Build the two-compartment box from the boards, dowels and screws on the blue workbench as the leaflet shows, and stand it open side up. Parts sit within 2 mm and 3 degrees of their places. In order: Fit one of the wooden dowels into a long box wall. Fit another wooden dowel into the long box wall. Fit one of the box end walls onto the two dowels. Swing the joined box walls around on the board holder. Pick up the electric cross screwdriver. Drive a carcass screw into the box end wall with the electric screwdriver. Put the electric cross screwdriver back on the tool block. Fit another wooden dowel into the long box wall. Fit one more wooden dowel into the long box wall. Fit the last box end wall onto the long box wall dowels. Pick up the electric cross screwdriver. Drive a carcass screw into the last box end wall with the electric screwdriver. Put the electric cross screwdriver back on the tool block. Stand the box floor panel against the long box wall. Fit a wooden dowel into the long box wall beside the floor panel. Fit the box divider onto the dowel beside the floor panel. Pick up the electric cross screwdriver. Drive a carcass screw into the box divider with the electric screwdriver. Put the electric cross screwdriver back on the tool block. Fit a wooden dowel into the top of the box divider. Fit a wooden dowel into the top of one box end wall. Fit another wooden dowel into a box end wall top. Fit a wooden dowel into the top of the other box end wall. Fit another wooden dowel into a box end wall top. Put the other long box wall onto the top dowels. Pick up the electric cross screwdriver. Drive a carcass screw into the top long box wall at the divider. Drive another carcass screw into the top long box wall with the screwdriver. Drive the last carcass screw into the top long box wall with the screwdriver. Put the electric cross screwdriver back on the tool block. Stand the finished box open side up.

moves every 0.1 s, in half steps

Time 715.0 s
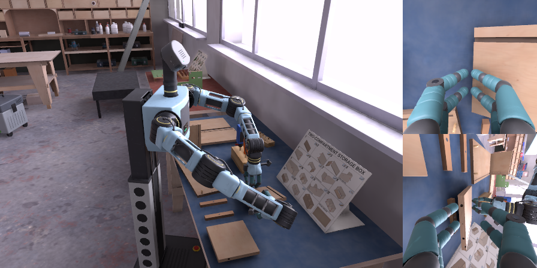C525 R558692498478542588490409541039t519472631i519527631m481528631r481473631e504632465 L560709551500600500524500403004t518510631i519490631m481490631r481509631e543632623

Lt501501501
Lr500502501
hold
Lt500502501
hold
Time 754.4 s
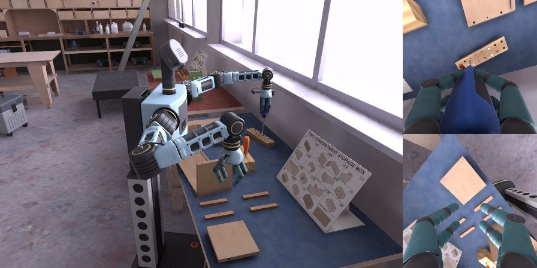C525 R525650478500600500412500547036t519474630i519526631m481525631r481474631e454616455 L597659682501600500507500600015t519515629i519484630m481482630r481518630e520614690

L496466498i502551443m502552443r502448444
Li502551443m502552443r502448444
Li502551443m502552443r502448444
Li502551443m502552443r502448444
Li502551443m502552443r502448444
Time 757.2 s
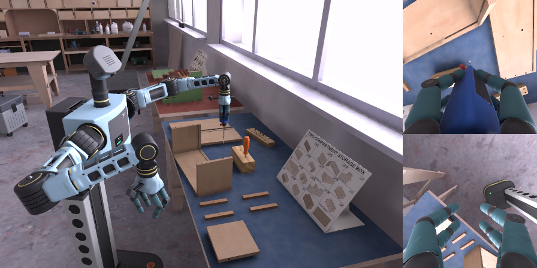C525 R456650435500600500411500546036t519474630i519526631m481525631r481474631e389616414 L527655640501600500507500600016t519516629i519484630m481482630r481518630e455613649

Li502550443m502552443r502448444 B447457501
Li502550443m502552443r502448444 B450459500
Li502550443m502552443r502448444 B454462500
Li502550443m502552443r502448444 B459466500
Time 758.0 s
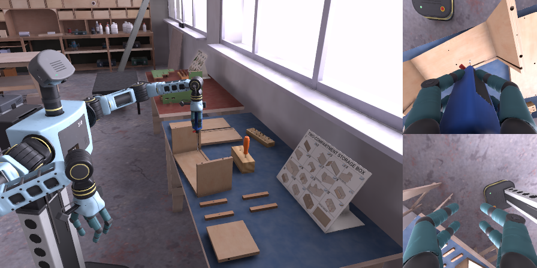C525 R420650413500600500411500546036t519474630i519526631m481525631r481474631e351616391 L491655617501600500507500600016t519516629i519484630m481482630r481518630e417613626

Li502550442m502552442r502448443 B488491500
Li502550442m502552442r502448443
Li502550442m502552442r502448443
Li502550442m502552442r502448443
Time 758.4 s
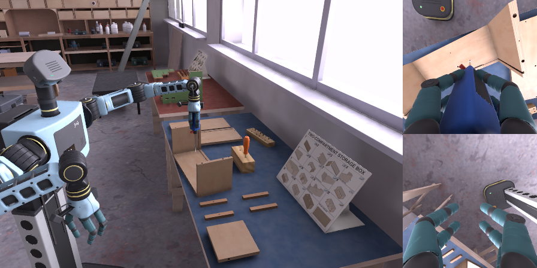C525 R418650412500600500411500546036t519474630i519526631m481525631r481474631e348616389 L490655616500600500507500600016t519516629i519484630m481482630r481518630e414613624

Li502550442m502552442r502448443
Li502550442m502552442r502448443
Li502550442m502552442r502448443
Li502550442m502552442r502448443
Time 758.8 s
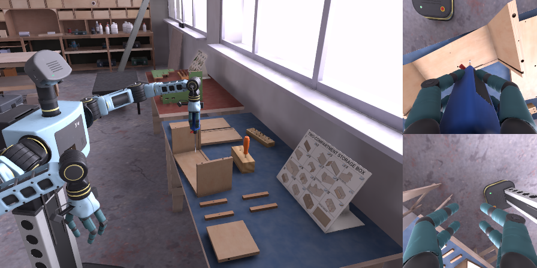C525 R418650412500600500411500546036t519474630i519526631m481525631r481474631e348616389 L489655617501600500507500600016t519516629i519484630m481482630r481518630e413613624

Li502550442m502552442r502448443
Li502550442m502552442r502448443
Li502550442m502552442r502448443
Li502550442m502552442r502448443
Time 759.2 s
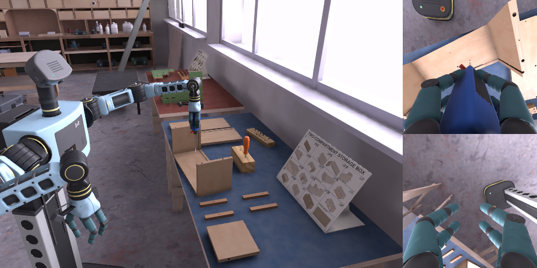C525 R418650412500600500411500546036t519474630i519526631m481525631r481474631e348616389 L490655617500600500507500600016t519516629i519484630m481482630r481518630e414613624

Li502550442m502552442r502448443
Li502550442m502552442r502448443
R498496504500498500500t500498500i500502500m500503500r500498500 L495498497496500500500i502550442m502552442r502448443
R503476524496486495500 L484502480478500499500i502550442m502552442r502448443
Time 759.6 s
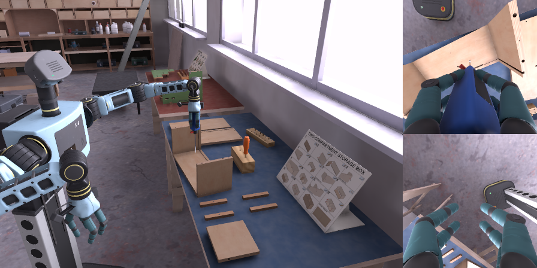C525 R418650412500600500411500546037t519473630i519526631m481526631r481473631e348616389 L489655616501600499507501600016t519516629i519484630m481482630r481518630e413613624

R507452549490472493500m500502500 L470506463457500499500i502550442m502552442r502448443
R509426580484454487500 L458506448439500499500i502550442m502552442r502448443
R506410601480444487500 L451508439431502501500i502550442m502552442r502448443
R500406614478436486500 L449508431427504501500i502550442m502552442r502448443
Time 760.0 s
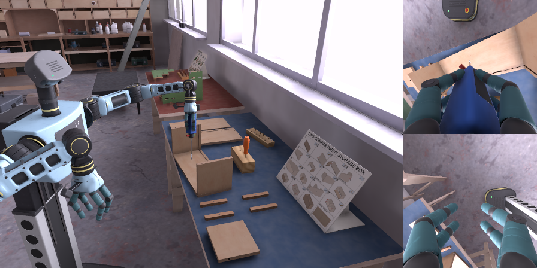C525 R420638425508599492403510522040t519472630i519528631m481528631r481472631e353609389 L483657607500595467507533594016t519516629i519484630m481482630r481518630e408616629

R491408616475434487500 L444510426427506501500i502550442m502552442r502448443
R484412612474432486500e546408532 L440510422426506503500i502550442m502552442r502448443
R478414607474432486500 L435508419426508503500i502550442m502552442r502448443
R478410599474434486500 L429506418426508505500i502550442m502552442r502448443
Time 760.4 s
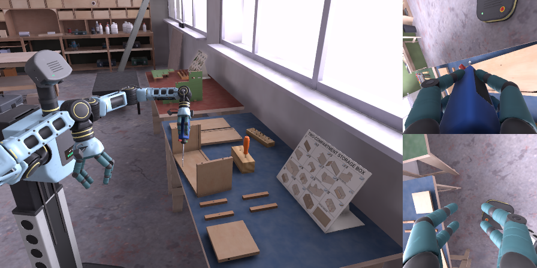C525 R419623443521596482403518483040t519472630i519528631m481528631r481472631e362595394 L474659593497574432510568573015t519516629i519484630m481482630r481518630e399621635

R478406595474434486500 L424506418426510505500i502550442m502552442r502448443
R485392590477434483500 L418506417426510505500i502550442m502552442r502448443
R493380585480432482500e515424552 L416508416426510505500i502550442m502552442r502448443
R503372582484430484500e514430553 L416508416426512505500i502550442m502552442r502448443
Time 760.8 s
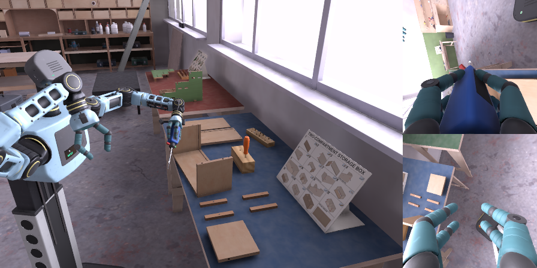C525 R417605458537591480418521446040t519472630i519528631m481528631r481472631e366581402 L461660579491541409511591540015t519516629i519484630m481482630r481518630e392623638

R512370582486428488500e519436558 L418508417427512504500i502550442m502552442r502448443
R521378587486428492500 L420510418428512502500t498464477i502550443m502552442r502448443
R527390592486428497500 L422512421427512501500i502550443m502552442r502448443
R532402604484428496500 L426512423428512499500i502550442m502551442r502448443
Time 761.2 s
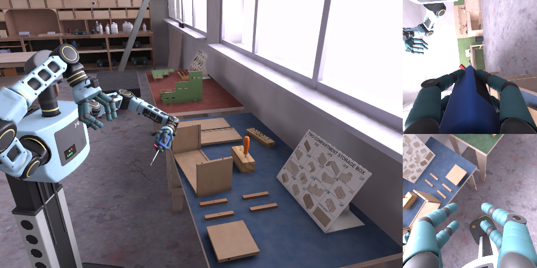C525 R421588470546588487443518420040t519472630i519528631m481528631r481472631e370571412 L450660567485506401511599505016t519516629i519485630m481483630r481518630e390627639

R535410612482428495500 L431512426427510497500t498463476i502550442m502551442r502448443
R534412621483430489500e541454593 L435510428428508495500i502550443m502551442r502448443
R532410625485432485500e534458596 L436510429429506493500i502550443m502551442r502448443
R528404624489434478500e525464596 L437508427429504493500i502550443m502551443r502448443
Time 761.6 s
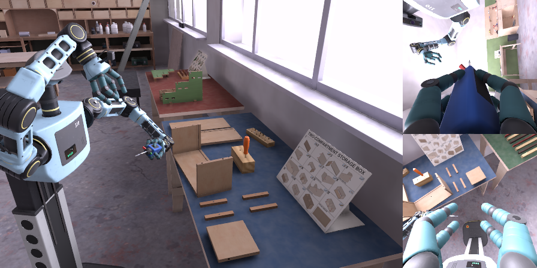C525 R428571492552585499483509402040t519472630i519528631m481528631r481472631e378563427 L438662554479462410512590459016t519516629i519485630m481483630r481518630e394636635

R524400623492436473500e519470595 L439506424428502495500i502550443m502551443r502448443e539584446
R522396619494440469500e511474593 L440502422428500497500i502550443m502551443r502448443
R518394613496446466500 L441500420429500500500i502550443m502551442r502448443
R514398599498452467500 L442496418430498503500i502550443m502551442r502448443
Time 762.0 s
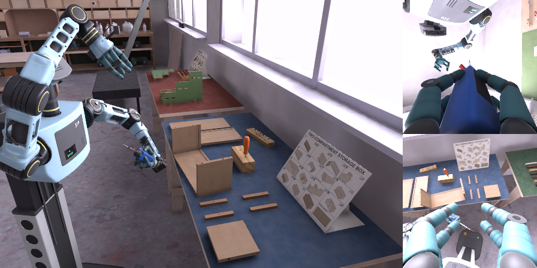C525 R431556510561578513514506401040t519472630i519528631m481528631r481472631e380558443 L430662544478433430513569429016t519516629i519485630m481483630r481518630e400650625

R510410583498460470500 L443492421431496506500i502550443m502551442r502448443
R507428563498468474500 L445488422432492508500i502550443m502551443r502448443
R504446543500478479500 L447486426432488513500i502550443m502551443r502448443
R502466526500486487500 L451482430434484516500i502550443m502551442r502448443
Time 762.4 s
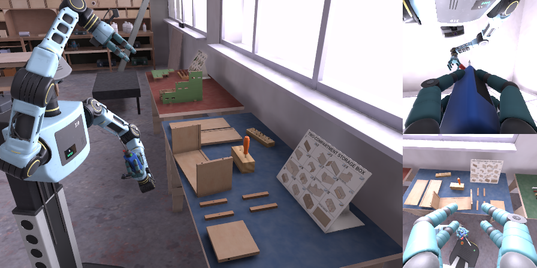C525 R433543523568569525534500406040t519472630i519528631m481528631r481472631e379556454 L420660531485407466514532406016t519516629i519485630m481483630r481518630e401666610

L457480438437480520500i502550443m502551442r502448443
L464482449444480520500i502550443m502551442r502448443
L472484460454480518500i502550443m502551442r502448443
L482490474470486513500i502550442m502551442r502448442e486524442
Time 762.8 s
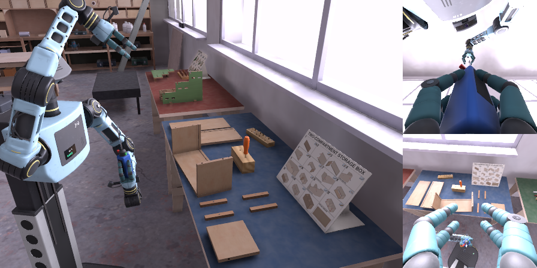C525 R434542524569567527536500407040t519472630i519528631m481528631r481472631e379556456 L415657524498400495523504403016t519516629i519485630m481483630r481518630e396677593

R496498498501500498500 L491492488i502550442m502551442r502448442e496510470
Li502550442m502551442r502448442
Li502550442m502551442r502448442
Li502550442m502551442r502448442
Li502550442m502551442r502448442
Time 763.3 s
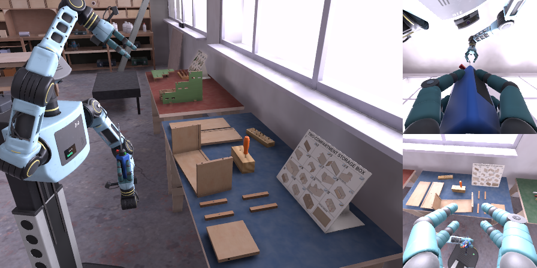C525 R434541524569567527536500407040t519472630i519528631m481528631r481472631e379556455 L415657523500400500525500403016t519516629i519485630m481483630r481518630e395678590

Li502550442m502551442r502448442
Li502550442m502551442r502448442
R495500497 Li502550442m502551442r503448442
Li503550442m502551442r503448442
L498498499498500499500i503550442m502551442r503448442
Li503550442m503551442r503448442
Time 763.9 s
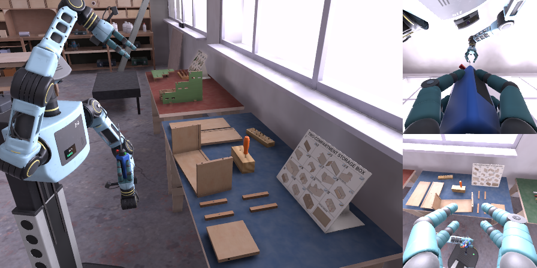C525 R433541524569567527536500407040t519472630i519528631m481528631r481472631e379556455 L415657523500400500525500403016t519516629i519485630m481483630r481518630e395678590

Li503550442m503551442r503448442
Li503550442m503551442r503448442
Li503550442m503551442r503448442
R496500498 L496498500i503550442m503551442r503448442
R496508498e500510500 L496506500i503550442m503551442r503448442e501508503
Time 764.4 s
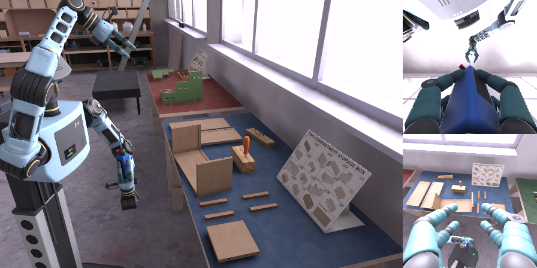C525 R433542524569567527536500407040t519472630i519528631m481528631r481472631e379556455 L415657523500400500525500403016t519516629i519485630m481483630r481518630e395678589

R496518498e500520500 L496516500i503550442m503551442r503448442e501520503
R496530500e501534503 L498528499i503550442m503551442r503448442e501532503
R497542501e502544501 L498540499i503550442m503551442r503448442e502542501
R497554501e502552496 L498552499i503550443m503551442r503448442e501550498
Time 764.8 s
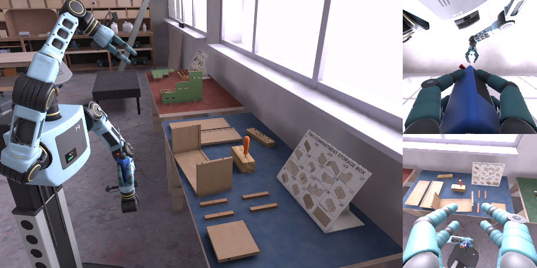C525 R433547524569567527536500407040t519472630i519528631m481528631r481472631e379560455 L415662523500400500525500403016t519516629i519485630m481483630r481518630e395683589

R496564498e503556490 L498562499i503550443m503551442r503448442e500556496
R496564498e503558490 L498562499i503550443m503551442r503448442e499558497
R496560498e503558495 L498558499i503550443m503551442r503448442e498556499
R496556498e503556499 L498554499i503550443m503551442r503448442e499554502
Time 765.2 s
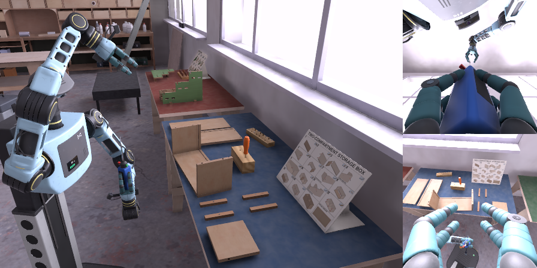C525 R433557524569567527536500407040t519472630i519528631m481528631r481472631e379569453 L415673523500400500525500403016t519516629i519485630m481483630r481518630e395692589

R496554500e502556501 L497552501i503550443m503551442r503448442e499554502
R496554500e501556498 L497554501i503550443m503551442r503448442e500554500
R497552501e500554500 L497552501i503550443m503551442r503448442e501554503
R498550499e499554502 L498550499i503550443m503551442r503448442e502552501
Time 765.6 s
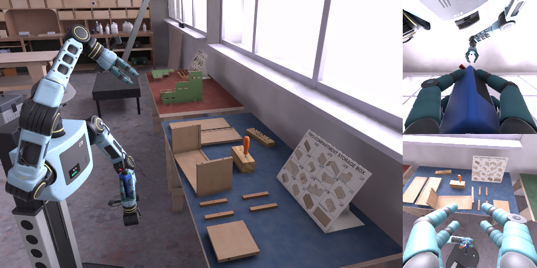C525 R433566524569567527536500407040t519472630i519528631m481528631r481472631e380578453 L415682523500400500525500403016t519516629i519485630m481483630r481518630e395701589

R498552499e500554500 L498550499i503550443m503551442r503448442e502554501
R496552498e502554501 L498550499i503550443m503551442r503448442e502554501
R496556500e501556498 L498552499i503550443m503551442r503448442e500554500
R496552500e502556501 L498550499i503550443m503551442r503448442e501554503
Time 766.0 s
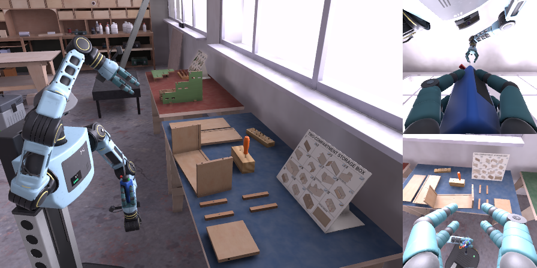C525 R433574524569567527536500407040t519472630i519528631m481528631r481472631e379587453 L415689523500400500525500403016t519516629i519485630m481483630r481518630e395710589

R496554500e502556501 L498552499i503550443m503551442r503448442e501554503
R496554498e502556501 L498552499i503550443m503551442r503448442e501554503
R498556499e500556500 L497552501i503550443m503551442r503448442e499556502
R498554499e500556500 L498552499i503550443m503551442r503448442e501556503
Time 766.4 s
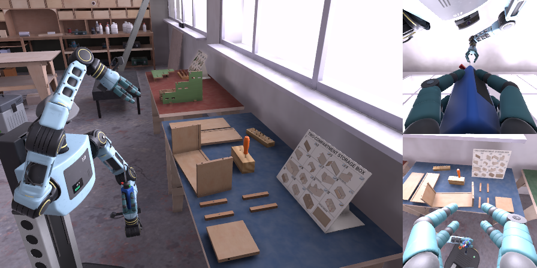C525 R433583524569567527536500407040t519472630i519528631m481528631r481472631e380596453 L415698523500400500525500403016t519516629i519485630m481483630r481518630e395719589

R497554501e500556500 L498552499i503550443m503551442r503448442e501556503
R496554500e502556501 L498552499i503550443m503551442r503448442e502554501
R496554500e502556501 L497552501i503550443m503551442r503448442e500554500
R496552498e502554501 L497552501i503550443m503551442r503448442e501554503
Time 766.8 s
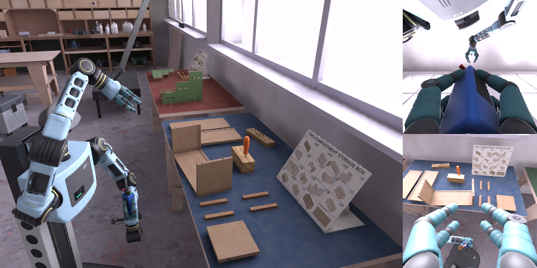C525 R433593524569567527536500407040t519472630i519528631m481528631r481472631e380605453 L415708523500400500525500403016t519516629i519485630m481483630r481518630e395728589

R498552499e499554502 L498550499i503550443m503551442r503448442e501554503
R498548499e499554506 L498546499i503550443m503551442r503448442e503554504
R497540501e497552510 L498538499i503550443m503551442r503448442e503550506
R496528500e498538508 L498526499i503550443m503551442r503448442e502538505
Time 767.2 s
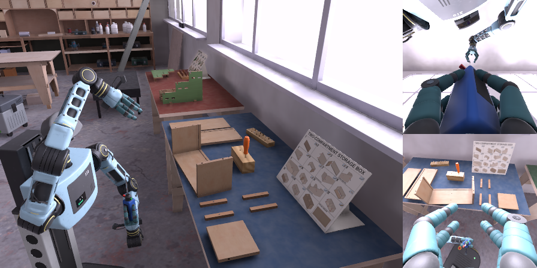C525 R433600524569567527536500407040t519472630i519528631m481528631r481472631e379614454 L415715523500400500525500403016t519516629i519485630m481483630r481518630e396737589

L497514501i503550443m503551442r503448442
Li503550443m503551442r503448442
Li503550443m503551442r503448442
Li503550443m503551442r503448442
Li503550443m503551442r503448442
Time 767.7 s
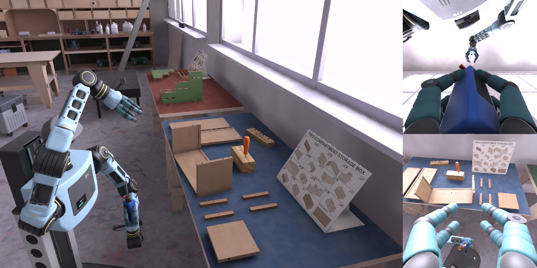C525 R433602524569567527536500407040t519472630i519528631m481528631r481472631e379616455 L415717523500400500525500403016t519516629i519485630m481483630r481518630e395739589

L498498499i503550443m503551442r503448442
Li503550443m503551442r503448442
R498502499 L498500499i503550443m503551442r503448442
R498508499e502510501 L498506499i503550443m503551442r503448442e502508501
R498518499e502520501 L498516499i503550443m503551442r503448442e502518501
R496530500e502532501 L498528499i503550443m503551442r503448442e501532503
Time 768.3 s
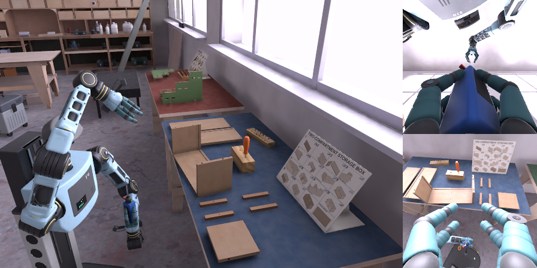C525 R433604524569567527536500407040t519472630i519528631m481528631r481472631e379618455 L415719523500400500525500403016t519516629i519485630m481483630r481518630e396740589

R496542500e500544500 L498538499i503550443m503551442r503448442e501542503
R496552500e501552498 L498550499i503550443m503551442r503448442e500552500
R498564499e502558492 L498562499i503550443m503551442r503448442e499556497
R498566499e503558490 L498566499i503550443m503551442r503448442e497558496
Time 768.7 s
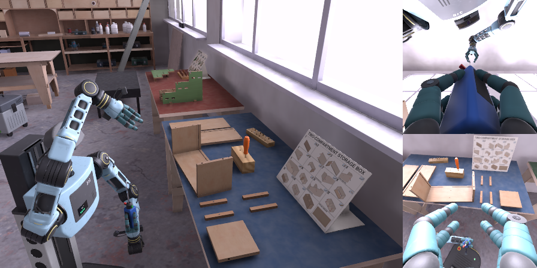C525 R433613524569567527536500407040t519472630i519528631m481528631r481472631e379625454 L415728523500400500525500403016t519516629i519485630m481483630r481518630e396748589

R498564499e504558493 L498562499i503550443m503551442r503448442e499556497
R496558498e502556496 L498556499i503550443m503551442r503448442e500556500
R496554500e502556501 L497552501i503550443m503551442r503448442e501554503
R497554501e502556501 L497552501i503550443m503551442r503448442e499554502
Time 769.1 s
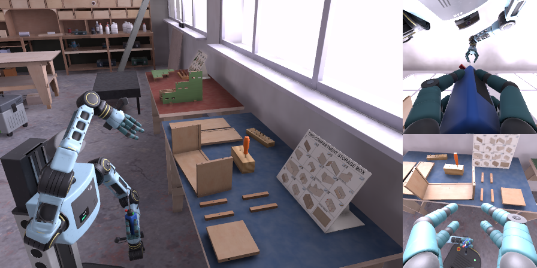C525 R433623524569567527536500407040t519472630i519528631m481528631r481472631e379635453 L414738523500400500525500403016t519516629i519485630m481483630r481518630e395757589

R497552501e502554501 L497552501i503550443m503551442r503448442e501554503
R498554499e501554498 L498554499i503550443m503551442r503448442e500554500
R498554499e500554500 L498552499i503550443m503551442r503448442e500554500
R496552498e500554500 L498550499i503550443m503551442r503448442e501554503
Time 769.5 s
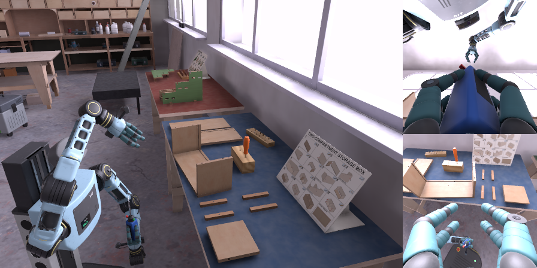C525 R433632524569567527536500407040t519472630i519528631m481528631r481472631e379643453 L414747523500400500525500403016t519516629i519485630m481483630r481518630e395766588

R496552498e502556501 L498550499i503550443m503551442r503448442e501554503
R497554501e503556499 L498552499i503550443m503551442r503448442e502554501
R498554499e502554501 L498552499i503550443m503551442r503448442e500554500
R497554501e500554500 L500552500i503550443m503551442r503448442e500554500
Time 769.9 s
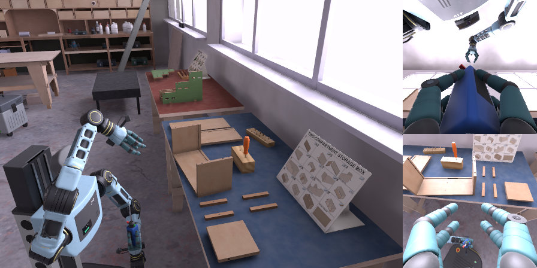C525 R433641524569567527536500407040t519472630i519528631m481528631r481472631e380652453 L414756523500400500525500403016t519516629i519485630m481483630r481518630e395775588

R496554498e500554500 L500552500i503550443m503551442r503448442e499554502
R497552501e500556500 L498550499i503550443m503551442r503448442e501554503
R498554499e500556500 L498552499i503550443m503551442r503448442e501554503
R498554499e502556501 L498552499i503550443m503551442r503448442e501554503
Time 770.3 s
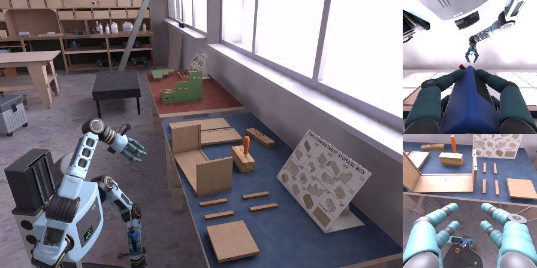C525 R433650524569567527536500407040t519472630i519528631m481528631r481472631e379661453 L414765523500400500525500403016t519516629i519485630m481483630r481518630e395784589

R498556499e501556498 L498554499i503550443m503551442r503448442e499556502
R498552499e502556501 L498552499i503550443m503551442r503448442e501554503
R497552501e499554502 L498550499i503550443m503551442r503448442e501554503
R496546500e499554506 L499544502i503550443m503551442r503448442e502552505
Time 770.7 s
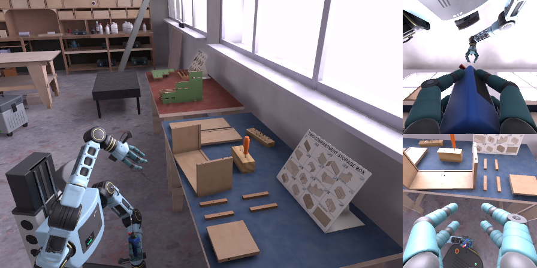C525 R433659524569567527536500407040t519472630i519528631m481528631r481472631e380670453 L414774523500400500525500403016t519516629i519485630m481483630r481518630e395793589

R496540500e497552510 L499538502i503550443m503551442r503448442e502550508
R498528499e498538508 L500526500i503550443m503551442r503448442e502538505
R497516501e499522506 L498514499i503550443m503551442r503448442e501522503
Li503550443m503551442r503448441
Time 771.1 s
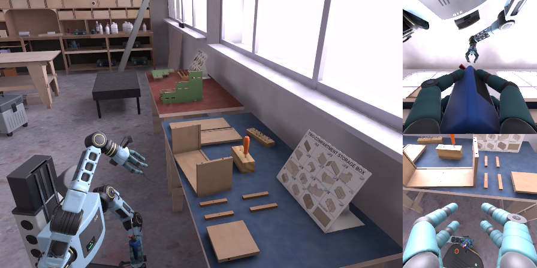C525 R433663524569567527536500407040t519472630i519528631m481528631r481472631e379677455 L415778523500400500525500403016t519516629i519485630m481483630r481518630e396800589

Li503550443m503551442r503448441
Li503550443m503551442r503448441
Li503550443m503551442r503448441
Li503550443m503551442r503448441
R498500499 Li503550443m503551442r503448441
Li503550443m503551442r503448441 B502501500
Li503550443m503551442r503448441 B510504500
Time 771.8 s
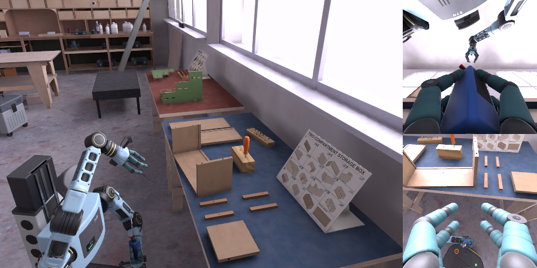C525 R433663524569567527536500407040t519472630i519528631m481528631r481472631e379677455 L414778523500400500525500403016t519516629i519485630m481483630r481518630e396800589

Li503550443m503551442r503448441 B522509499
Li503550443m503551442r503448441 B534514499
Li503550443m503551442r503448441 B544519499
Li503550443m503551442r503448441 B552522499
